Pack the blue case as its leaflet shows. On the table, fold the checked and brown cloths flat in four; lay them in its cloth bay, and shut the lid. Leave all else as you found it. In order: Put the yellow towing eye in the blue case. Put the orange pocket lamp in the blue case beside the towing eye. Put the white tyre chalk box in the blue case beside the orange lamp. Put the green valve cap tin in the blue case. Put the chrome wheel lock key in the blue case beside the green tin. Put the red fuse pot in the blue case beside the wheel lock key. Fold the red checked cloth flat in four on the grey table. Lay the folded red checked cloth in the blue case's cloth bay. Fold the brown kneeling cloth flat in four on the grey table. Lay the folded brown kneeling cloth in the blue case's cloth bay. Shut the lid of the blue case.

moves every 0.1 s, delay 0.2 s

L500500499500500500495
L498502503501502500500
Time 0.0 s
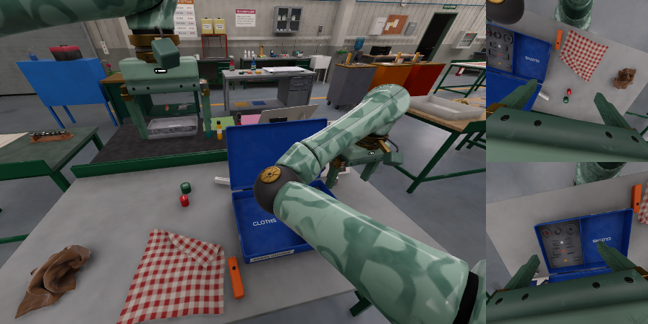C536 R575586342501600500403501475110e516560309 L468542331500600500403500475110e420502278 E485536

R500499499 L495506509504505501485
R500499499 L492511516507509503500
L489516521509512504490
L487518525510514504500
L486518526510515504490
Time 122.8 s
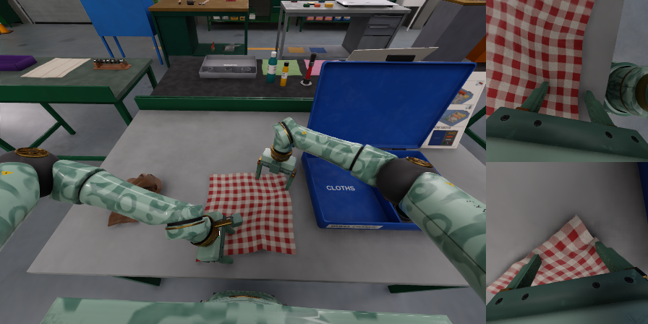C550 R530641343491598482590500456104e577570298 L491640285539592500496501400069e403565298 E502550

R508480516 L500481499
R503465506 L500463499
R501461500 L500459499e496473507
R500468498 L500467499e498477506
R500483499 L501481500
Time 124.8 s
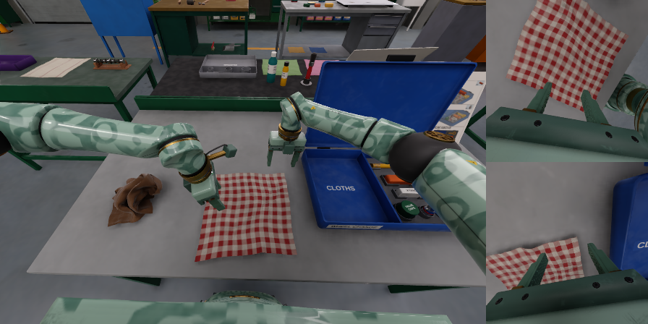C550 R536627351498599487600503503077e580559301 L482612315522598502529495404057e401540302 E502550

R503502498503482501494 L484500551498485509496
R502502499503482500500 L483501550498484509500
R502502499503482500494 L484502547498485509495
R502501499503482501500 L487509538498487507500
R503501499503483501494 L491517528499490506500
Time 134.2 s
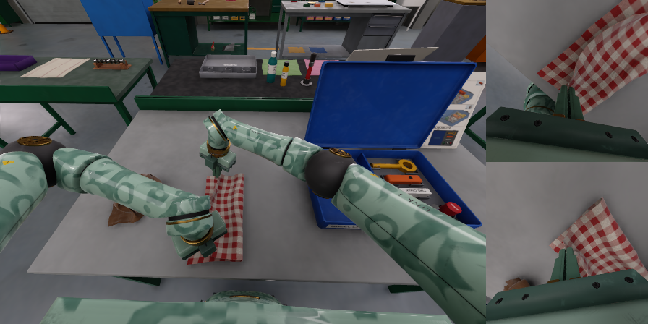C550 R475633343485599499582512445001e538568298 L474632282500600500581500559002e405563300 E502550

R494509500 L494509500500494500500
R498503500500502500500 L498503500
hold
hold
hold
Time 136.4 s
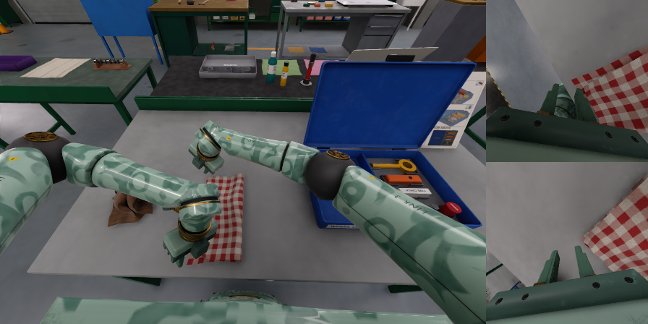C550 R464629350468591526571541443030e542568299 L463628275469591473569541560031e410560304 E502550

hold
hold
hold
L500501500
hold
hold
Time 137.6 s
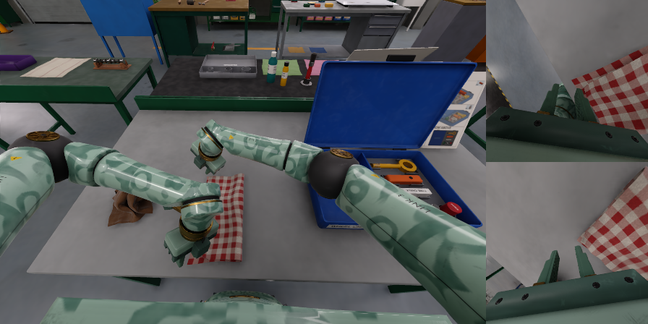C550 R467629350471593524567537436033e544568299 L463628275469591473569541560031e411560303 E502550

R525500499490516498504 L503497520502493498503
R525500499491516498500 L504498534504489496500
R526500498490516497500 L505499544505485495500
R526501498490516497500 L506499549505483495503
R525501498490516498504 L506500550505483495505
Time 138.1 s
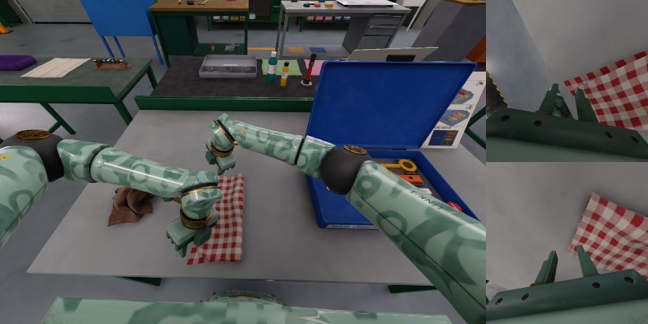C550 R480629349479597515546523414037e551567301 L464627285476593473563536569034e406558302 E502550

R526500498490516498500 L506500551506484495500
R526500498490516498500 L506500551506483495500
R525500498490516498500 L506499551506483495500
R523500498490516498504 L506500551506483495504
R520500498490516498500 L507500551506484495500
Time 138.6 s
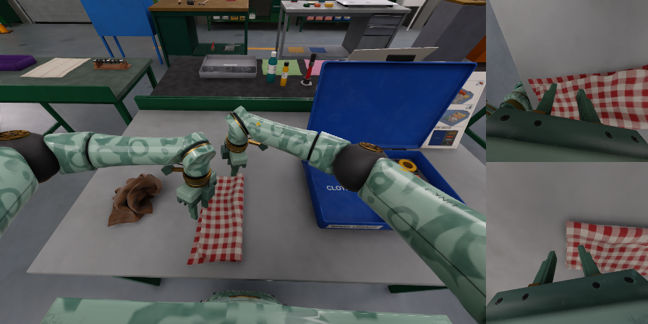C550 R493629348485599502520505402041e557566302 L468627311493597476541525588039e405558301 E502550

R514500498491514498500 L507500551506484495500
R501500498494510498500 L506499551506483495500
R490499500497505499500 L504500548505484495503
R489499500499502499500 L496503537504488496500
L489506523503493498500
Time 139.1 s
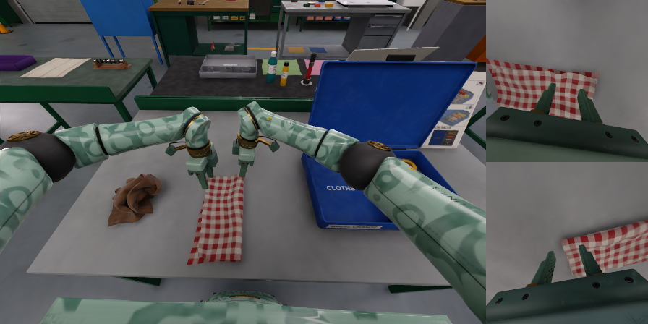C550 R499630347487599491496491401045e556565302 L471627338507599485514514598046e410560303 E502550

R500500499500500500500 L498506510502496499500
L511504502
L513502499501500500500
hold
hold
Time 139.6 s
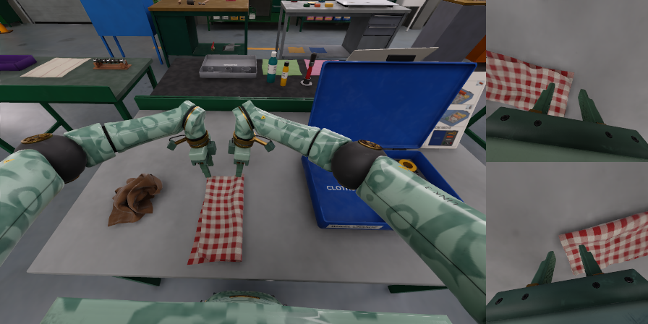C550 R498629347488599491495490401045e555565302 L471629347512599489505511599046e413562304 E502550

hold
hold
hold
R500509498 L500508498
R499519497501500500500 L499517496501500500497
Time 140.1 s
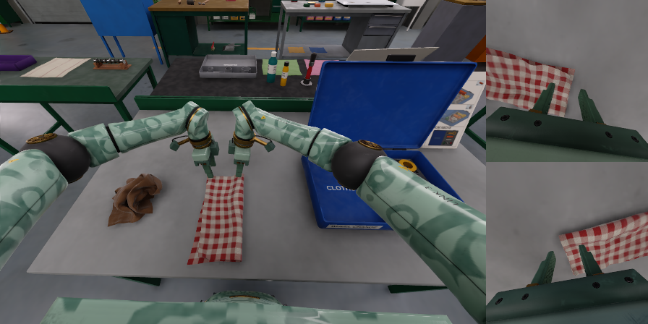C550 R497630347488599491495490401045e554565302 L472630346511599489505510599046e413562304 E502550

R499523497 L499521496
R499520497501500500500 L499519497501500500500
R499517498 L500517498
R500515498501500500488 L500515498501500500491
R500509498 L500508498
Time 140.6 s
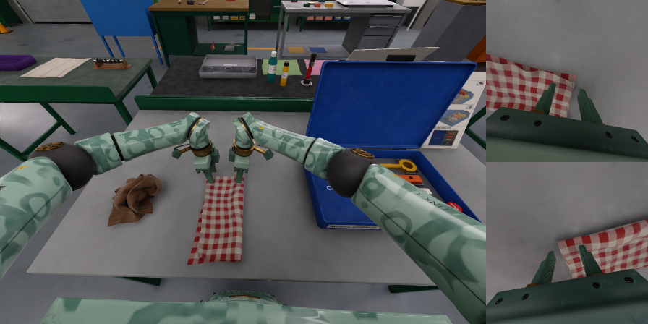C550 R497640346488599492495491401045e552570300 L472639345511599490505509599043e414567302 E502550

R500503496500501500478 L500503496500501500489
R500502494 L500502494
R500502493499501500490 L500502492500501500490
R500502491 L500502491
R501502492499501500493 L498503492500501500493
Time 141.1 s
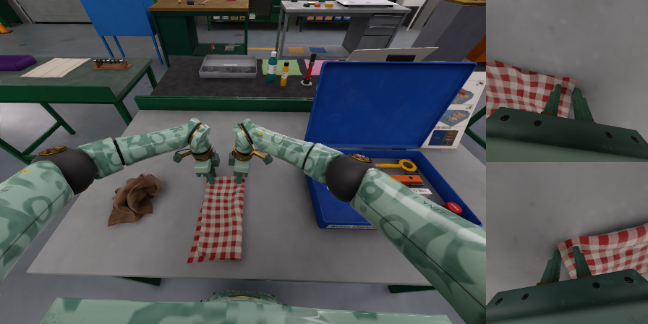C550 R497642345488599493494492401014e553572299 L472641343512599491506508599015e413568301 E502550

R501502493499501500493 L498503493499501500493
R501503493 L498503493499501500500
R502503494500501499500 L498504494
R502503495 L498504495500501500500
hold
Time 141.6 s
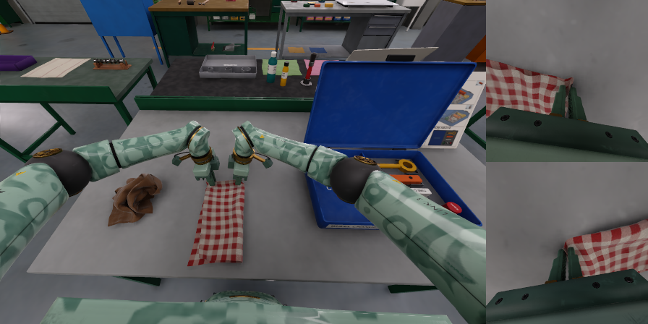C550 R497642342487599492493491401006e556573299 L472641341512599491508508599007e411568301 E502550

R501503499499501499500
hold
hold
R502495495501499500500 L498495495501500501500
R502486491503498500500 L498487491502499501500
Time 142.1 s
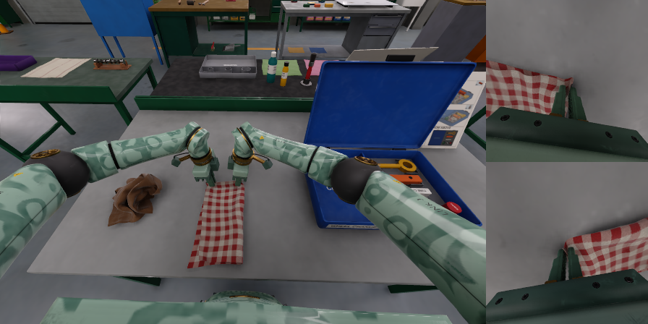C550 R497642341488599492491491401006e556573299 L472641340512599491509508599007e410568300 E502550

R502477489504498500495 L499478488503498500495
R500472486504498500500 L500473485504498500500
R500471482503498500500 L500471482502498500500
R500471479 L500470479
R500469476499499500500 L500469476
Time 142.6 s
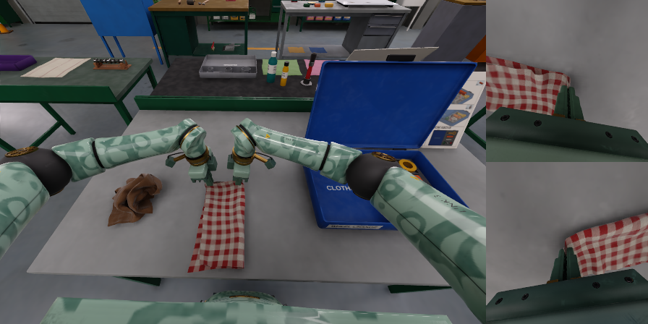C550 R497632336488599498494497400003e564571300 L472632334512599497506503600002e405565299 E502550

R500469474497500499500 L499469474498500500500
R500474477497500499500 L499473477497500500500
R500481482 L500480483
R500489490 L500490491
hold
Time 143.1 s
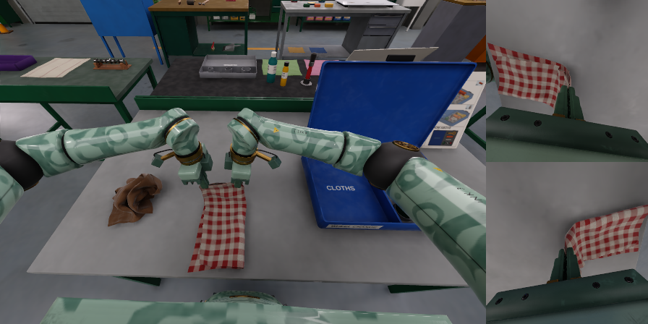C550 R497618324488599496495496400003e570565301 L471617323512599495505505600002e398559297 E502550

R500500500499500500500
hold
hold
R500499499
hold
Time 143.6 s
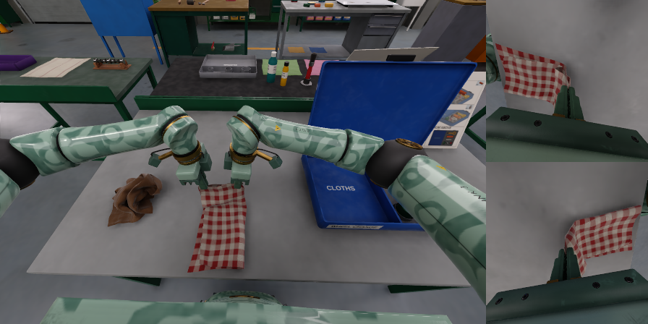C550 R497616323488599495495494400003e571564301 L471615322512599494505505600002e397558297 E502550

R500499498 L500499497
R500498488499500500500 L500498487499500500500
R500497474 L500497474
R501498460498500500500 L500498460498500500500
R501500451497500500500 L500500451497500501500
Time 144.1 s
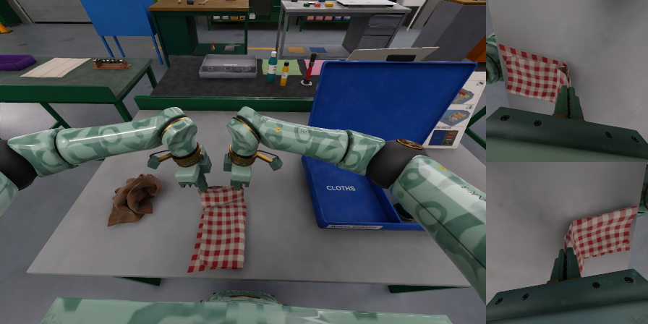C550 R496616318488599495495494400003e572564301 L471615316512599493505506600002e396558296 E502550

R501506451496500500500 L500505451497500501500
R501512455 L499512455497500500500
R500519460497500500500 L499519460497500500500
R500523463497499500500e500525487 L499524463497500500500
R500524470e500523487 L500523470
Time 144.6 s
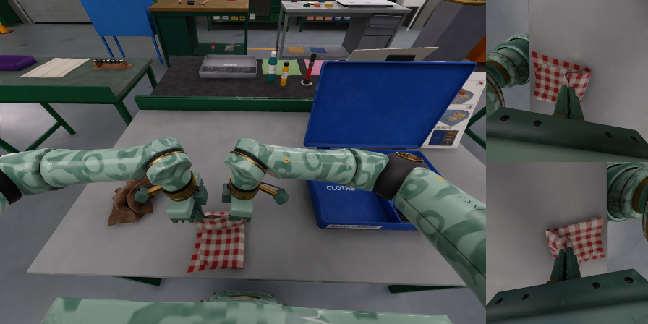C550 R496619296488599491494490401003e574570298 L470618295512599490505510599002e392562292 E502550

R500522476499500500500 L500521476
R500520480 L499520479
R500519481 L499520481
R500518483 L500519483
R500516486500500500531 L500517485500500500532
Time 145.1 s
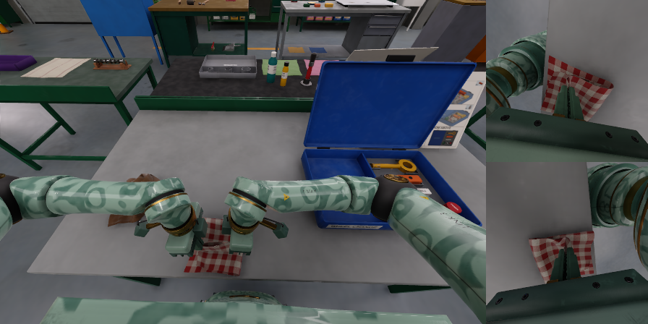C550 R496631283488599489495488401003e574580293 L470630281512599488505512599002e391570287 E502550

R501510491 L500510491
hold
hold
R500500500
hold
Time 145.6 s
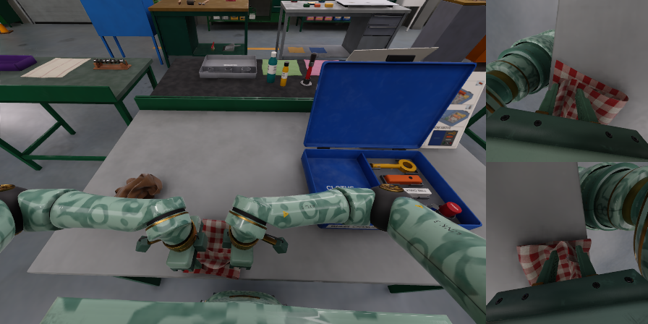C550 R496636278488599489495488401034e575585289 L470636277512599488505512599034e391574284 E502550

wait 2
R500499499 L500499499499500500500
R499498492496500500500 L500498492496500500500
R499494485491500500500 L499494485492500501500
R500483480488500501500 L499483480488500501500e500494504
R500472482489500501500 L500472482488500500500e500490507
R501470494495500500500 L501470494495500500500
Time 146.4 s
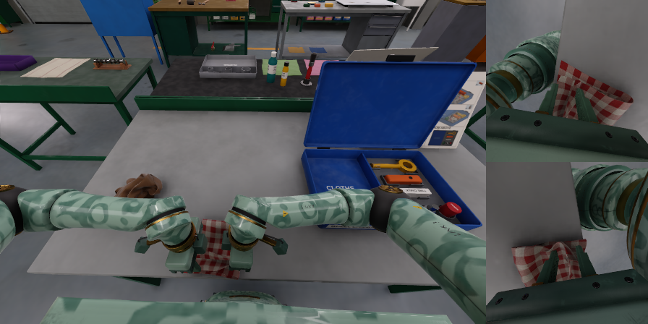C550 R496635275488598483495482402034e574586289 L470635274511598482505517598034e391575284 E502550

R500474506502500499500 L500474506502500500500
R500484507 L500484508
hold
hold
hold
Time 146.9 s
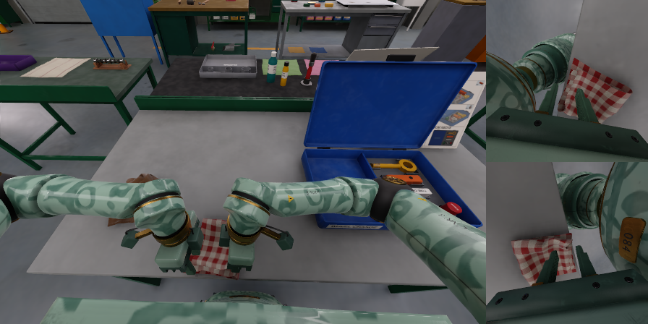C550 R496623273487596477495476403034e573581292 L470622271511596475505524597034e391569287 E502550

hold
R500500501501496501500 L499486500
R500501502502491501503 L498475501501502500500
R501502503503487501500 L494475502501507499500
R501502503504484501500 L490483502500513499500
R500501504505482501500 L488490503500517499500
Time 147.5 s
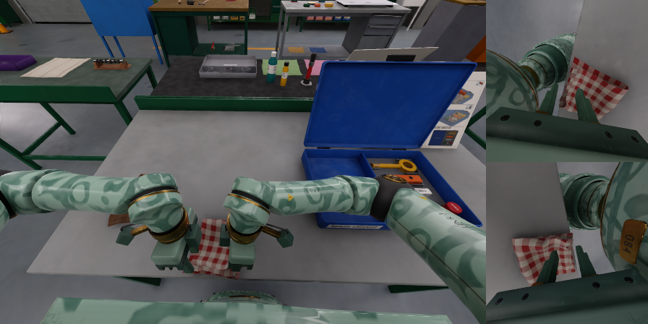C550 R496623274489597477503478403037e573579294 L469616272511596476507523597034e390565289 E502550

R500501504504481501505 L487495503500519499500
R500502504504482501500 L486499503500519498500
R500502504504482501500 L485500504500519498500
R500502504504482501500 L485500504500519498500
R500502503504482501504 L485499504500519499500
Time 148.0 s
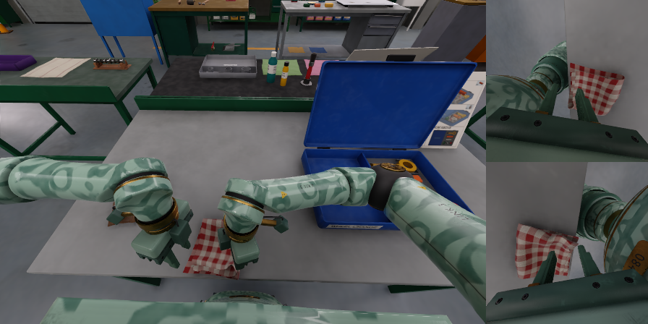C550 R496624276493598482534485407042e570574297 L462612274506596473537523590034e386558288 E502550

R500502504504482501500 L485499504501519499500
R500502504504482501500 L485499505501519499500
R500501504504482501500 L485500504500520498500
R500501504504482502504 L485500504500520498500
R500501504504482502500 L485500504501519499500
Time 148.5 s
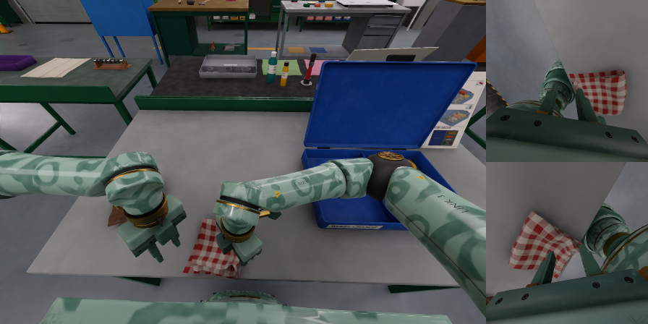C550 R496625278497599487563492423046e568569300 L455612276499596473566521572034e382553286 E502550

R500502504504482501503 L485499505501519499500
R500502504505482501500 L485499505500519499500
R499502504505482501500 L485500505500519498500
R500501504504482501500 L485500505501520498500
R500502504504482501504 L485500504501520498500e494487494
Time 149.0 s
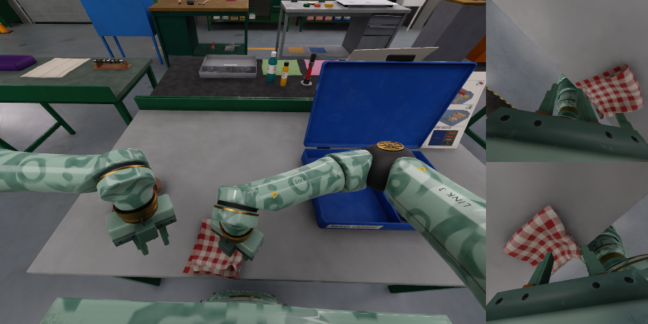C550 R496626280498600492583498444053e567565302 L447612279493596474586519547034e380549284 E502550

R500501504504482501500 L485499504500520499500e495488495
R499501504504482501500 L486499505500519499500
R499501503503486501500 L485500505501519499500
R499501502502490501500 L485500505501519498500
R500500501501494501500 L485500504500519498500
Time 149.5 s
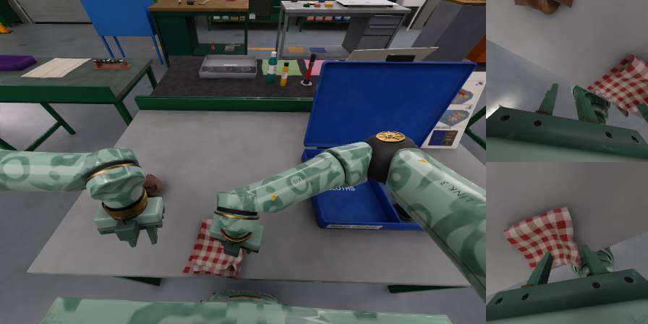C550 R496627283497600499597503477057e565560303 L439612282487597479598515511034e375543280 E502550

L486499505500519499500
L485499505500520499500
L485499505500520499500
L485500504500519499500
L485500504499519500503
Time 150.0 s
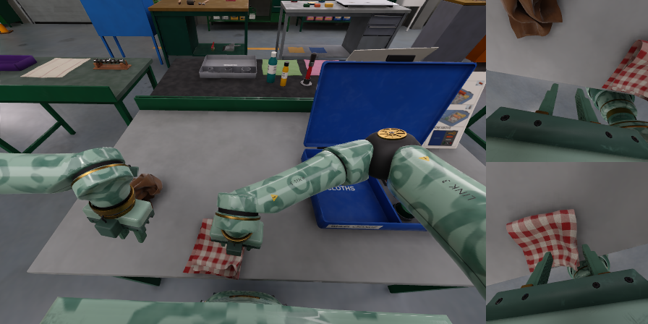C550 R496627283496600500599504484057e566559303 L431612284484597484596512476034e371540274 E502550

L485500505499519500500
L485499505499520500500
L485499505499520500500
L485500504498519501500
L485500504498519501500
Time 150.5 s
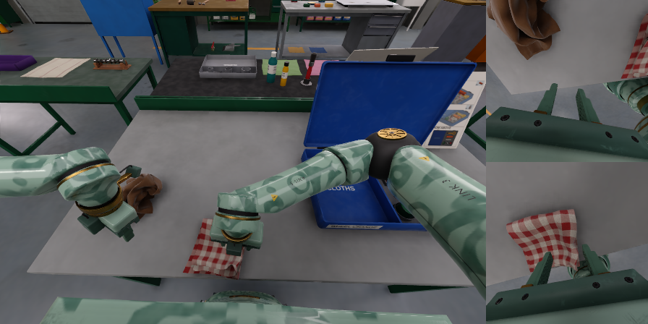C550 R496627283496600500599504484057e566560303 L424612287480597488584511447037e369539269 E502550

L485500505499520500503
L485499504499520500500
R500500499 L485499504499519500500
L485500504498519501500
L485500505498519501500
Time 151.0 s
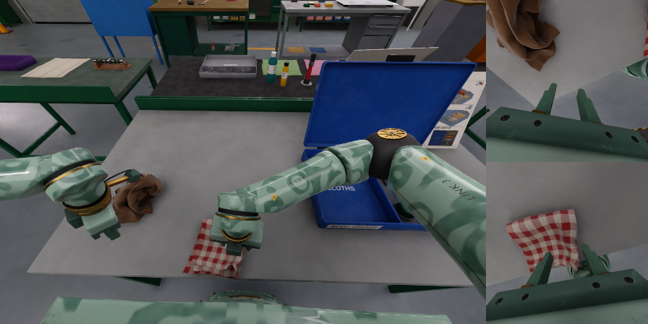C550 R496627283496600500599504484057e566560304 L415612290476597494558509419040e366538261 E502550

L486499505499520500500
L486499504499519500503
L485500504499519500500
L485500505498519501500
L485500505498520501500
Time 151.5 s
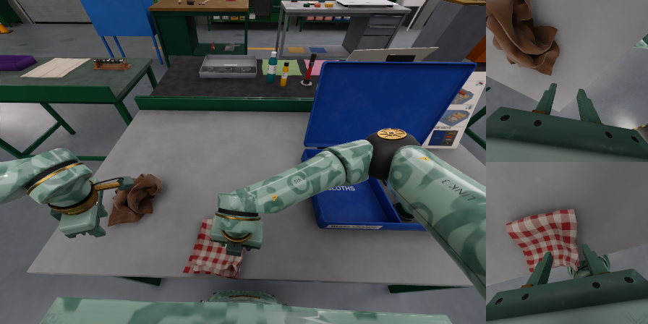C550 R496628283496600500599504484057e566560304 L407612292475597499527506404043e363539253 E502550

L486499505499520500500
L486499504499519500500
L486499504499519500500
L486500505498519501500
L486501505498519501503
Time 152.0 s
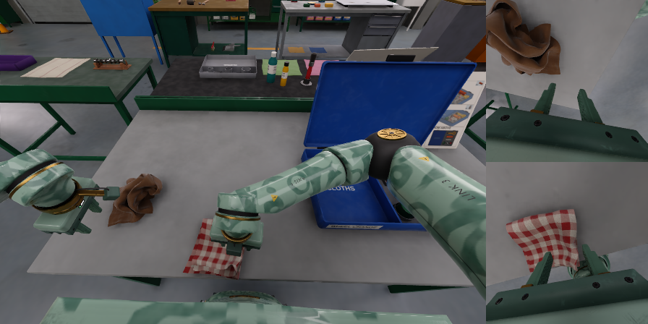C550 R496628283496600500599504484057e566560304 L400612295475597505492504400043e361541244 E502550

L488502504499520500500
L489504503499519500500
L490511502499514500500
L490517503499509500500
L494522502500505500500
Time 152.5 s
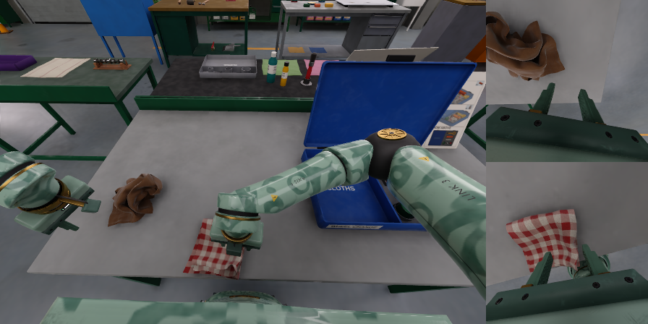C550 R496628283496600500599504484057e566560304 L394613297478597510461501408046e361542238 E502550

L498524500
L500516499
hold
hold
hold
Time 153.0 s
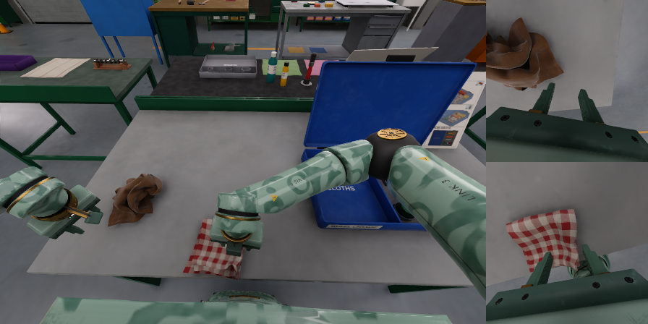C550 R496628283496600500599504484057e566560303 L391624298479597512453500412046e361542239 E502550

hold
hold
R500512498
R500523497501500501500
R501528496
R501525498500500502500
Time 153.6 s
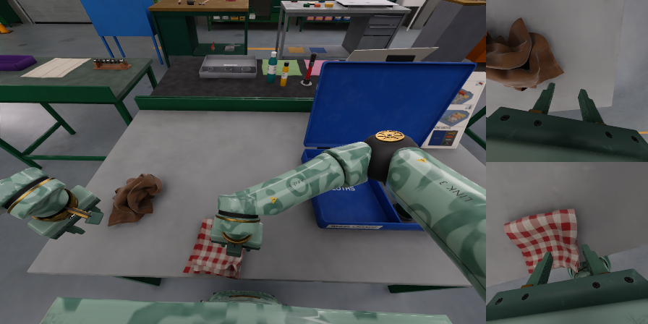C550 R496631283496600500599504484057e566561303 L391624298479597512453500412046e361542239 E502550

R501522498
R500517499500500501490
R498510500500501500500
R496503501500501500489
R494503501
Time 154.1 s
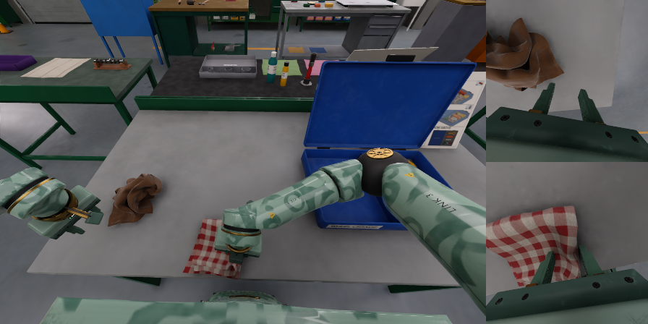C550 R496642282494600501599506484047e566569300 L391623298479597512453500412046e361542239 E502550

R493503501500501500490
R492503501500501500490
R493503500500501500490
R493504500500501500490
R493504501500501500490
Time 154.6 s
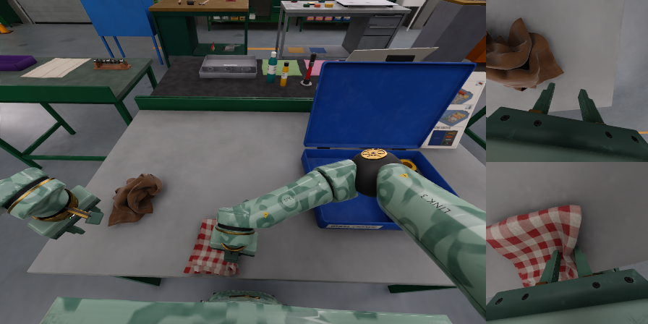C550 R493642283494600501598506483026e564569300 L391624298479597512453500412046e361542239 E502550

R493504501
R493504501500501500500
R495504500500501499491
R497504500500501499491
R498505500499501500491
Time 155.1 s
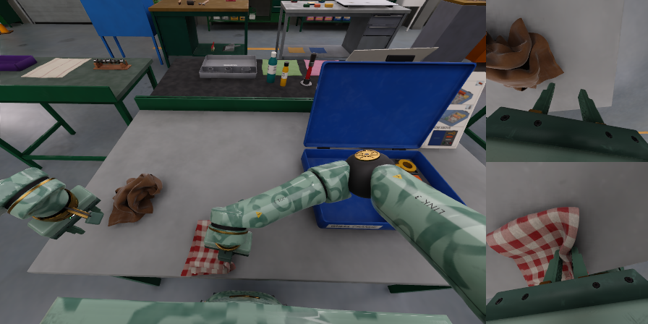C550 R489642283494600501598506481018e561570300 L391624298479597512453500412046e361542239 E502550

R500503500499501500495
R499494500500500499495
R496484501500499497500
R493472501500498496500
R493466500499497496500
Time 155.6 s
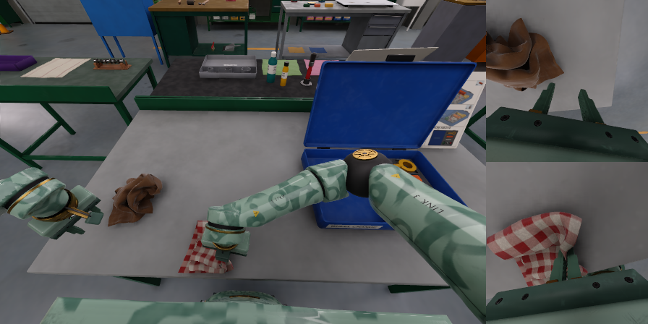C550 R488639283495600501598505481004e558568301 L391623298479597512453500412046e361542239 E502550

R494468500
R495475500499498498500
R498485500
R499494500
hold
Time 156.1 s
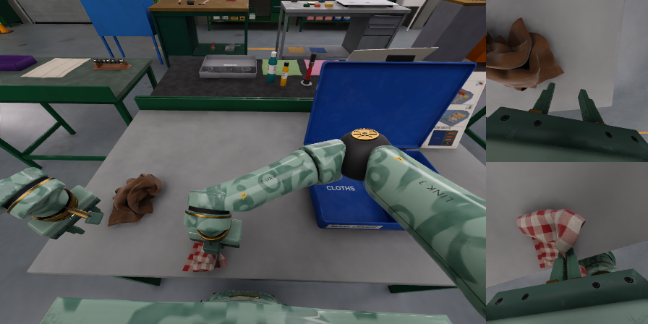C550 R485625284500600500599500484003e553559304 L391624298479597512453500412046e361542239 E502550

hold
hold
R499488503
R499475507
R507466516501499500500
R517464524
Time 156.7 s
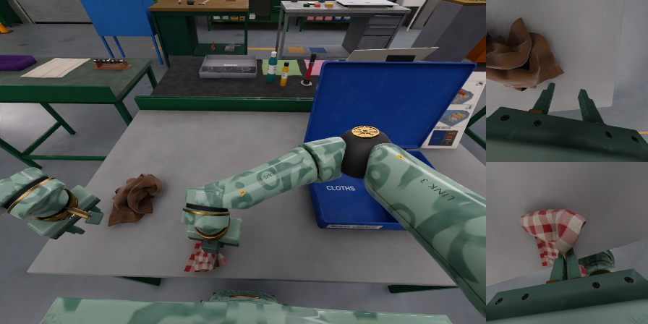C550 R485623284500600499599500484003e553558304 L391624298479597512453500412046e361542239 E502550

R529470530500499500500
R539479532500498499500
R544487532500498499500
R546491532500498500500
R547494532500498500500
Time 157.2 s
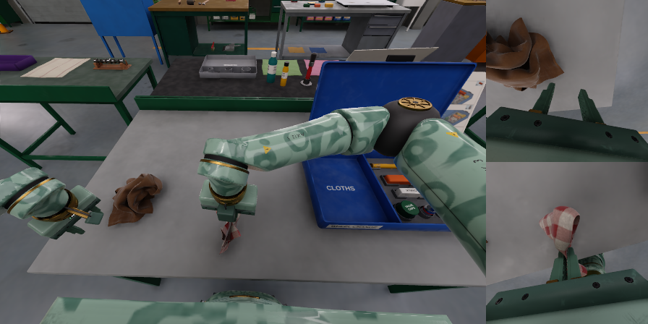C550 R495608296500600500599500486003e566545306 L391624298479597512453500412046e361542239 E502550

R547494532500498499500
R547494532500498499500
R547494532500498499500
R547494531500498500500
R547494532501498500500
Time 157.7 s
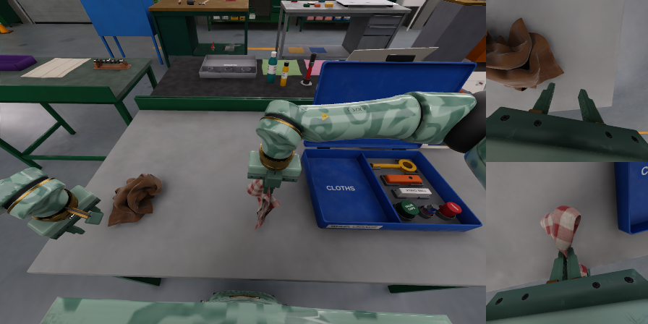C550 R522604315500600500600500490003e594538299 L391624298479597512453500412046e361542239 E502550

R547494532501498499500
R547495531500498499500
R549498526500498500500
R550504520500498500500
R550510512
